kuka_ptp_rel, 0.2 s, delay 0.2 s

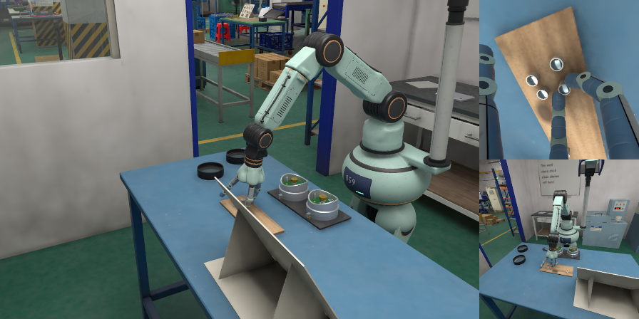R joints 2 43 96 -13 30 -121, 555 -47 29, 11 -12 -99, -64 75 -16, 66, tips 0 -89 145, 16 8 147, -14 7 147. Torso joints 312. Base. Camera 1201 1089 749, -44 -81 -39, -88 48 0

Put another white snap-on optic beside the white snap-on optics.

PTP_REL {A1 -0.73, A2 -3.90, A3 1.49, A4 0.30, A5 2.81, A6 -0.41}
GRIP(62.9)
